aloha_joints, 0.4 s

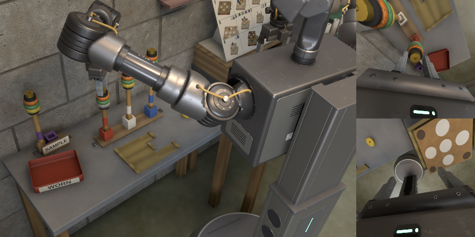R joints 143 26 -126 140 -50 25 -162, 358 -199 1045, 0 0 -100, 0 -100 0, 110. L joints 127 48 -135 102 -70 20 -169, 505 421 975, 0 0 -100, -79 61 0, 39. Torso joints 693. Base. Camera -554 767 1850, 62 -39 -68, -49 -87 6
[2.215, 0.844, -2.351, 1.789, -1.218, 0.342, -2.956, 0.36, 2.501, 0.458, -2.191, 2.445, -0.866, 0.430, -2.834, 1.00, 0.693, 0.000, 0.000, 0.000]

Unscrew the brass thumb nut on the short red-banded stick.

[2.215, 0.843, -2.351, 1.787, -1.217, 0.343, -2.963, 0.00, 2.501, 0.458, -2.191, 2.444, -0.866, 0.431, -2.833, 1.00, 0.693, 0.000, 0.000, 0.000]
